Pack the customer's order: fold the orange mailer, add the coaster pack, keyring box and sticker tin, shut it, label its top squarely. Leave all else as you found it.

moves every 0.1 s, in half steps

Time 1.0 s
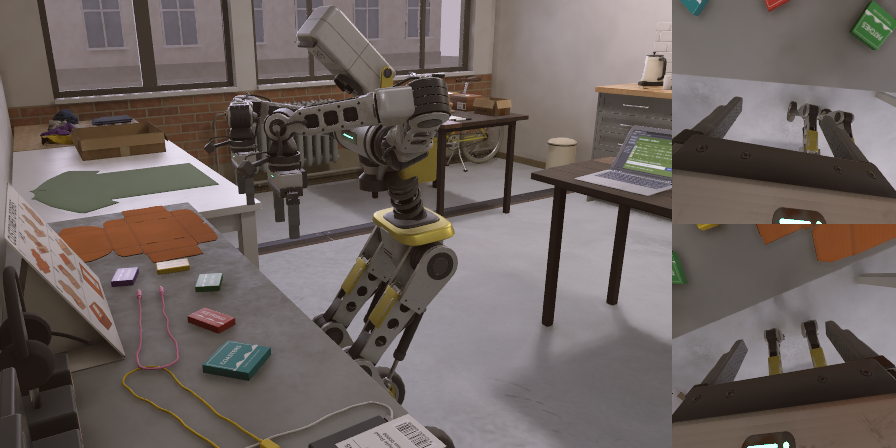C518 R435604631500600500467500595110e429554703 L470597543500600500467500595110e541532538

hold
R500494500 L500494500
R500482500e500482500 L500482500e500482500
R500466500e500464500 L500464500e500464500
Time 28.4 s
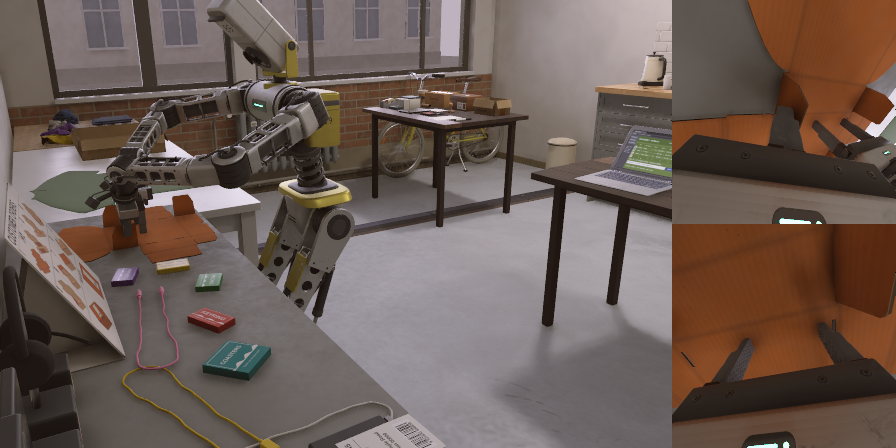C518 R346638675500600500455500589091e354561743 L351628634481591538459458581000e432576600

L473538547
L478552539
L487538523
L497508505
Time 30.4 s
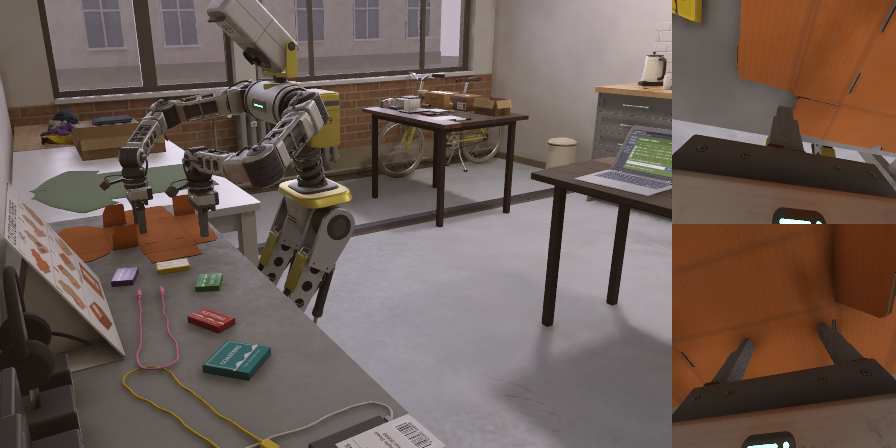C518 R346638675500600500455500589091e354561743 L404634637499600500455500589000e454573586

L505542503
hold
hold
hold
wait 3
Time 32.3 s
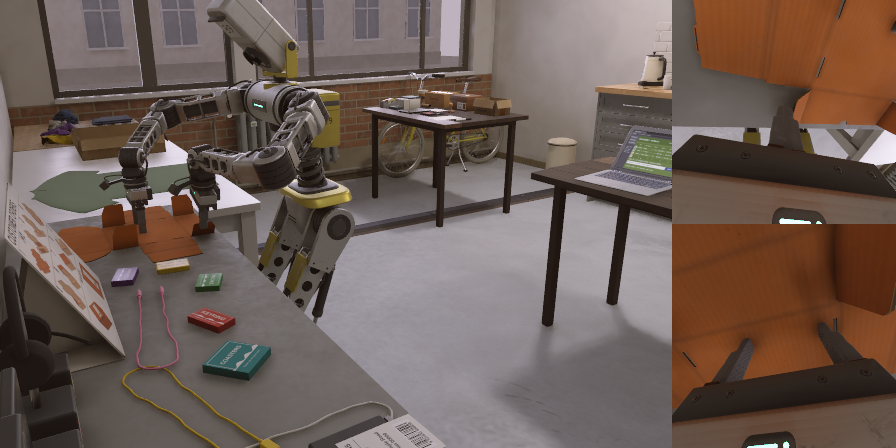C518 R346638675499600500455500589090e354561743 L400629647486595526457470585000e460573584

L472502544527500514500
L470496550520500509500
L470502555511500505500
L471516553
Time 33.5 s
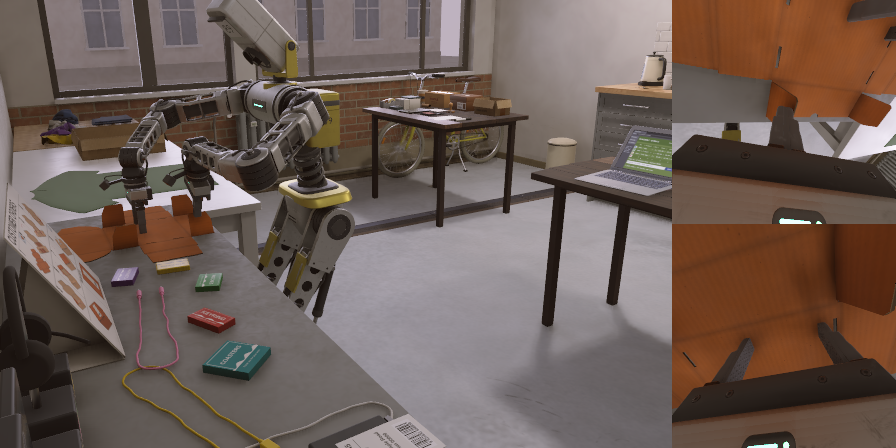C518 R346638675499600500455500589090e354561743 L395621657486595527457469585000e449575588

L517446465486500493500
hold
hold
hold
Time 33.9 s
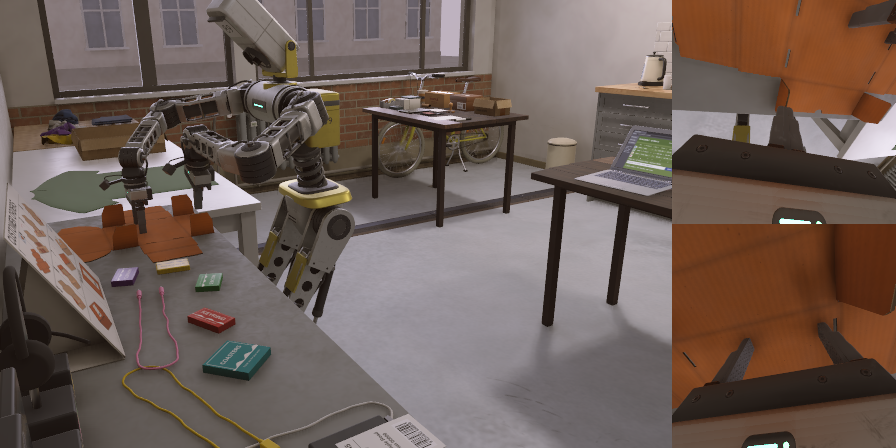C518 R346638675499600500455500589090e354561743 L396617655487596523456474586000e449570587

hold
hold
hold
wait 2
L494502498
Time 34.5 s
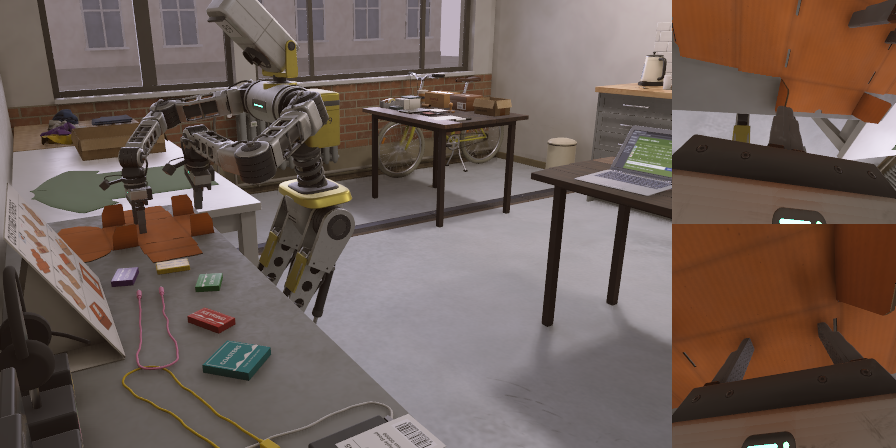C518 R346638675499600500455500589090e354561743 L396617655488596523456474586000e449570587

hold
hold
hold
L510502507496534499540
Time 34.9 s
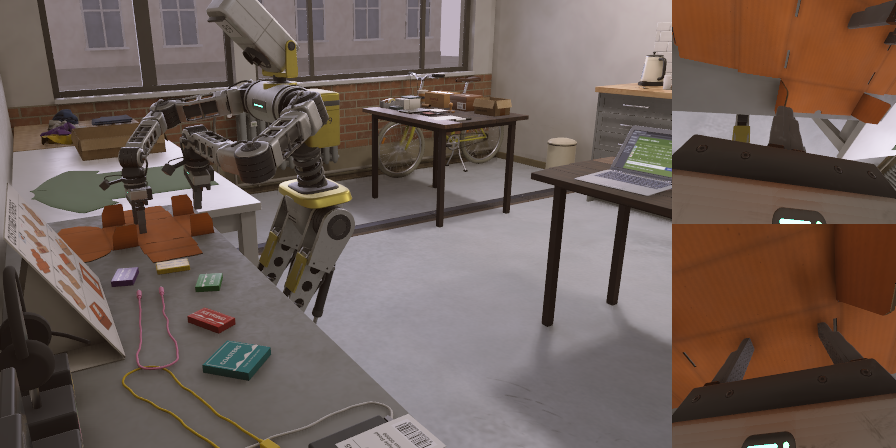C518 R346638675499600500455500589090e354561743 L396617655488597523459474587000e449570587

L520500516492568502500
L524500519492580502500
L524500519492580502500
L522500517492580502500
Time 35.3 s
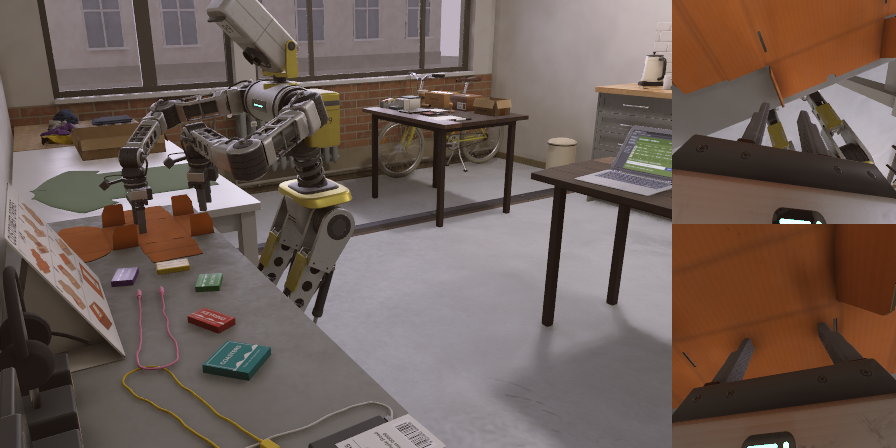C518 R346638675499600500455500589090e354561743 L402616659500598520516480597040e444569589

L524500519492580502500
L522500517492580502500e468486515
L523502516492580502500e467484516
L520502514492580504500
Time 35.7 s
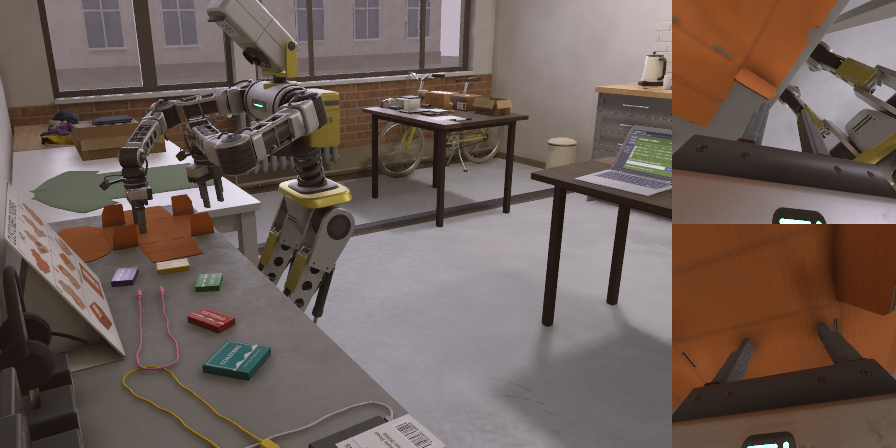C518 R346638675499600500455500589090e354561743 L407616663508599511568487572040e437566592

L520510514493574503500
L525532517494550501500
L526556518496526502500
L507562505498510503500
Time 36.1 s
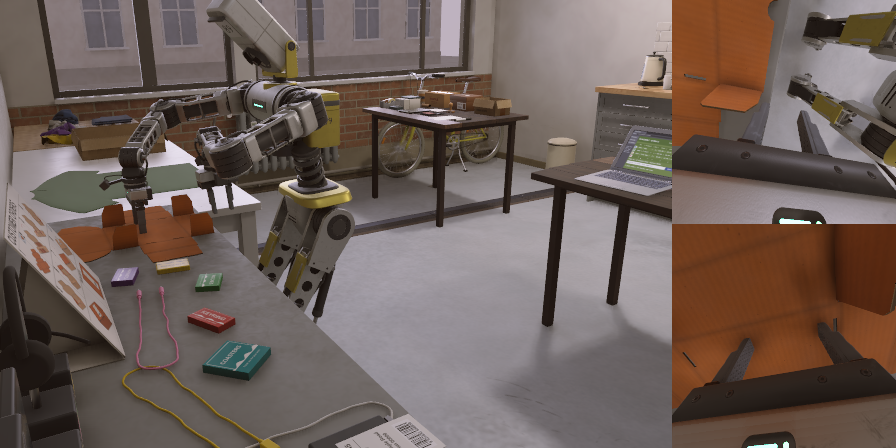C518 R346638675499600500455500589090e354561743 L412625666508600504588491546040e433569596

L484552491497502505500
L475520487495498507500
L476490489496500509500
L467474485494500515500
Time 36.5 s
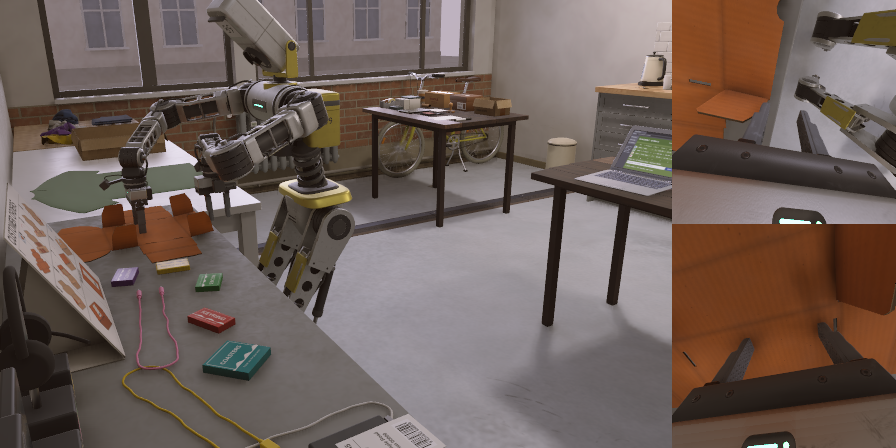C518 R346638675499600499455500589090e354561743 L409627664503600501589497546039e433571596

L459468479491498520500
L451472476490498522500
L446478473490498522500
L441488469487498523500
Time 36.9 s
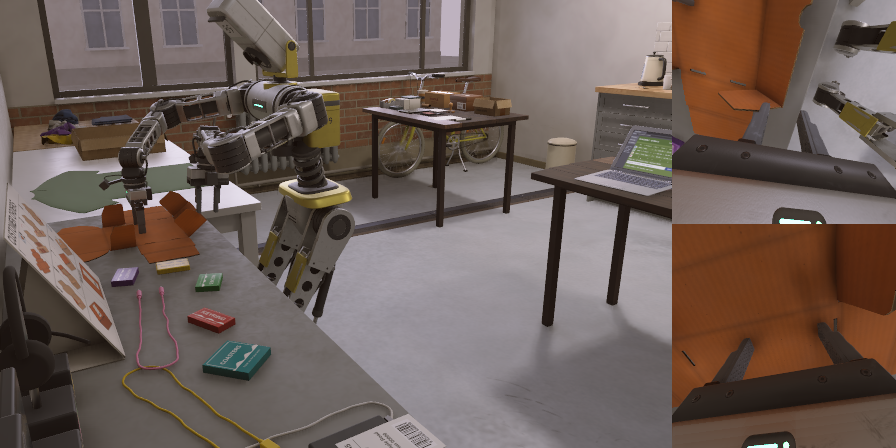C518 R345638675499600500456500590090e354561743 L400621660488599494588514546039e432566596

L439498468487500523500
L441512469488500521500
L445518470490498522500
L457510475489498524500
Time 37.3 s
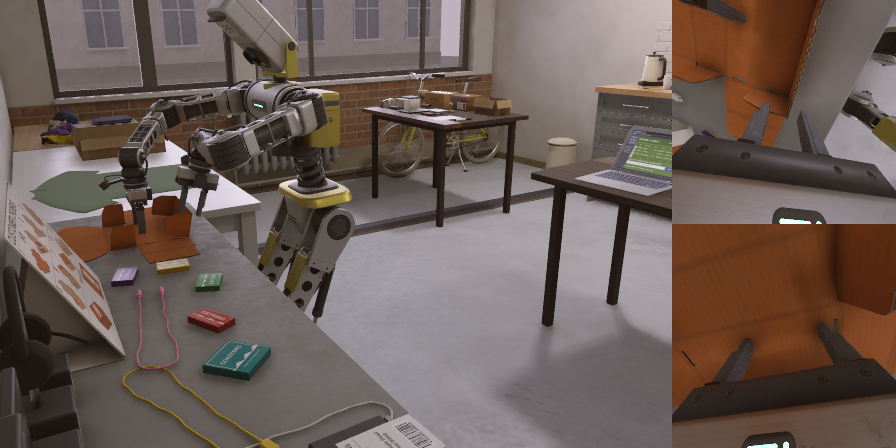C518 R345638675499600500456500590090e354561743 L388622654471594485584533544040e432565596

L466498479486500527500
L478492490489500524500e495494504
L485494504493500514500e486494510
L476496532e466502532
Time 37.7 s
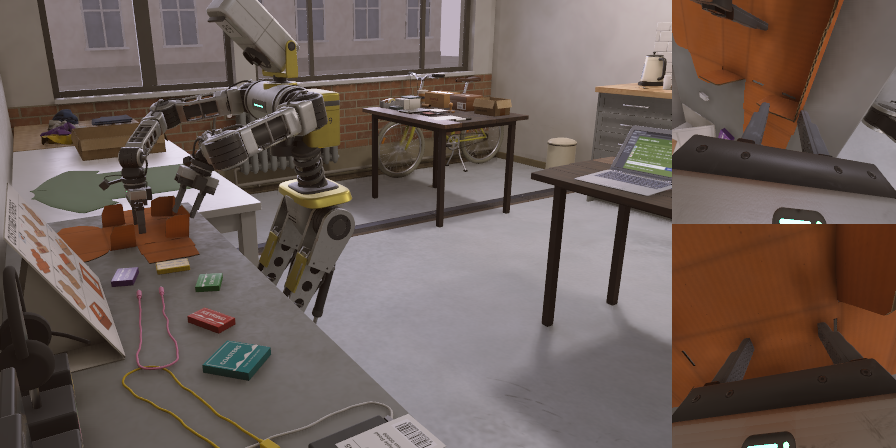C518 R345638675499600500456500590090e354561743 L385621653458588478579547540040e431564597

L463500557503498495500e451508551
L465510558510498482500e457510548
L478520543516498472500e475512534
L492530529520500468500e490516518
